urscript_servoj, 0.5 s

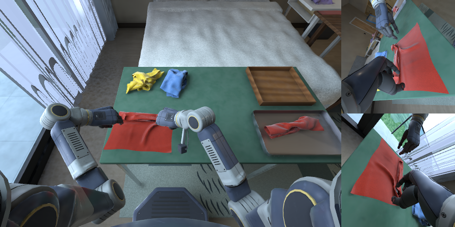R joints 15 8 -42 104 25 -69 -49, 404 19 860, 31 0 -95, 28 95 10, 18, tips 14 24 125, 15 70 126, 6 44 74, -10 41 66, -22 39 60. L joints -4 12 38 99 38 -105 -101, 411 247 858, 31 0 -95, -27 96 -9, 18, tips 15 -24 125, 15 -69 126, 7 -44 75, -10 -40 66, -21 -39 59. Torso joints 600. Base. Head 0 57. Camera 71 0 1452, 56 0 -83, 0 -100 0
servoj([0.2599, 0.1336, -0.7387, 1.8183, 0.4289, -1.2046, -0.8611]) # right
rq_move(208) # right
set_thumb([0.014, 0.024, 0.125]) # right
set_index([0.015, 0.070, 0.126]) # right
set_middle([0.006, 0.044, 0.074]) # right
set_ring([-0.010, 0.041, 0.066]) # right
set_little([-0.022, 0.039, 0.060]) # right
servoj([-0.0685, 0.2168, 0.6628, 1.7317, 0.6671, -1.8242, -1.7658]) # left
rq_move(208) # left
set_thumb([0.015, -0.024, 0.125]) # left
set_index([0.015, -0.069, 0.126]) # left
set_middle([0.007, -0.044, 0.075]) # left
set_ring([-0.010, -0.040, 0.066]) # left
set_little([-0.021, -0.039, 0.059]) # left
set_torso([0.600])
set_base([0.000, 0.000, 0.0000])
set_head([-0.0010, 0.9988])

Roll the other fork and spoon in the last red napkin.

servoj([0.2297, 0.1975, -0.7334, 1.8343, 0.5040, -1.3828, -0.7046]) # right
set_thumb([0.015, 0.024, 0.125]) # right
set_index([0.015, 0.069, 0.126]) # right
set_middle([0.006, 0.044, 0.075]) # right
set_little([-0.021, 0.039, 0.060]) # right
servoj([0.2928, 0.2606, 0.2561, 1.7200, 0.6718, -1.9822, -1.6140]) # left
set_index([0.015, -0.070, 0.125]) # left
set_ring([-0.010, -0.040, 0.065]) # left
set_base([0.000, 0.000, 0.0002])
